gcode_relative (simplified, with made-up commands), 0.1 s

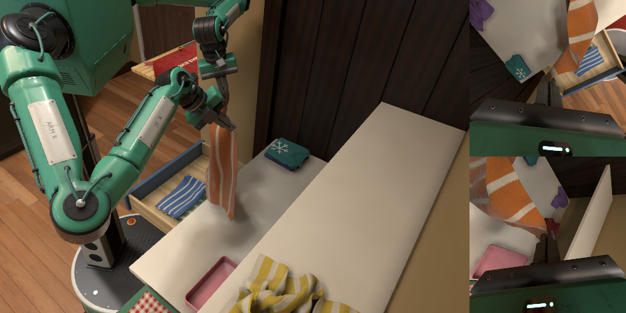R 512 -106 1240, 64 29 -71, 65 29 70, 2. L 464 61 1242, 22 6 -97, -94 -25 -23, 2. Base. Camera 649 -884 1812, -12 75 -66, 98 18 3

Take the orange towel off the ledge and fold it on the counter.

T1 G91 G1 X4.0 Y-1.0 Z0.2 A-0.5 B0.8 C2.5 S0.0
T2 G91 G1 X-5.2 Y-2.9 Z0.0 A-0.4 B1.0 C3.3 S0.0
